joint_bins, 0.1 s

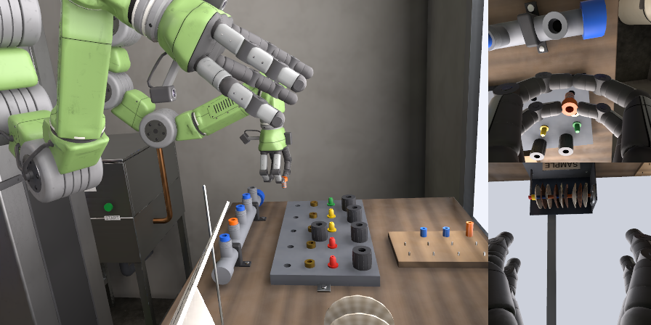R joints 30 -7 58 98 65 -119 -65, 569 -362 367, 82 0 -57, 0 100 0, 126, tips 18 -74 147, 18 74 147, -18 74 147, -18 -74 147. L joints 4 -17 53 76 122 145 18, 458 224 69, 1 0 -100, 17 99 0, 0, tips 18 9 130, 18 -4 130, -18 -15 130, -18 16 130. Torso joints 732. Base. Camera 613 -795 409, -22 94 -26, 97 20 -10

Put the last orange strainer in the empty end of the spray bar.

128 129 124 130 127 129 128 255 128 128 128 128 128 128 128 128 128 128 128 128 129 111 135 138 127 130 126 0 128 128 128 128 128 128 128 128 128 128 128 128 130 128 128 128
